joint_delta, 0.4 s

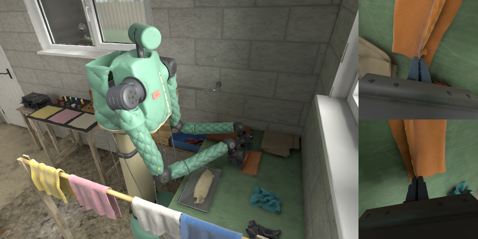R joints 13 -1 -48 90 -12 -81 -41, 654 167 832, 47 0 -88, 88 0 47, 3. L joints -3 9 8 103 12 -73 -96, 675 395 831, 47 0 -88, -88 0 -47, 3. Torso joints 943. Base. Camera 765 -1029 1974, -37 77 -53, 92 40 -6

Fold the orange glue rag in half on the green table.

R500501500501501499499528 L500500500501500499500532 B500500500
